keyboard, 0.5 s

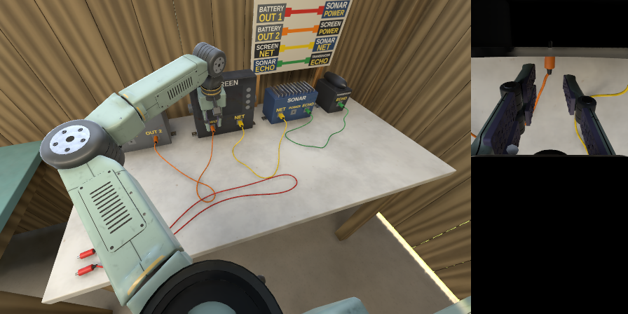R -85 421 579, -6 98 19, 96 0 30, 32. Base. Head -17 47. Camera 1321, 0 73 69, 100 0 0

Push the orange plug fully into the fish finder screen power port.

> a1 f11 w3
